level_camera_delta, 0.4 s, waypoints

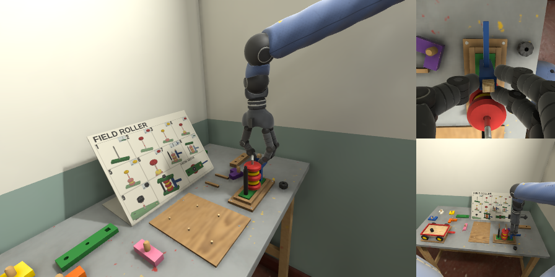R 160 304 643, 3 100 -2, 76 -4 -65, 15, tips 0 -18 176, 15 20 178, -15 18 177. Base. Camera 423, -2 32 95, 100 7 0

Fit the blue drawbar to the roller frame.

R499501500500500500504t500498500i500503500m500502500 B500500500
